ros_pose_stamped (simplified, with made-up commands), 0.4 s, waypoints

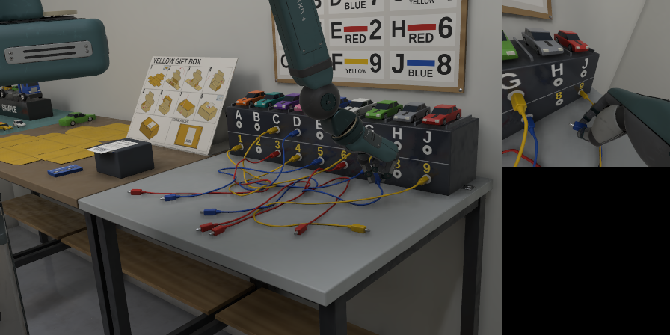R 668 -37 47, 26 42 -87, 73 -68 -11, 0, tips 11 39 124, 17 58 127, 6 45 63. Base. Camera -28 -909 407, 41 87 -28, 89 -44 -7
pose: {position: {x: 0.6676, y: -0.0373, z: 0.0467}, orientation: {x: -0.893, y: -0.372, z: -0.205, w: 0.147}}
gripper: {position: 0.0000}
thumb: {thumb_x: 0.0111, thumb_y: 0.0390, thumb_z: 0.1238}
index: {index_x: 0.0171, index_y: 0.0582, index_z: 0.1267}
middle: {middle_x: 0.0063, middle_y: 0.0447, middle_z: 0.0630}
base: {forward: 0.0000, left: 0.0000, turn_left: 0.000}

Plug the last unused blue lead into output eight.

pose: {position: {x: 0.6597, y: -0.0392, z: 0.0303}, orientation: {x: -0.876, y: -0.413, z: -0.225, w: 0.108}}
thumb: {thumb_x: 0.0200, thumb_y: 0.0604, thumb_z: 0.1153}
index: {index_x: 0.0200, index_y: 0.0347, index_z: 0.1172}
middle: {middle_x: 0.0062, middle_y: 0.0447, middle_z: 0.0630}
base: {forward: 0.0003, left: 0.0000, turn_left: -0.001}
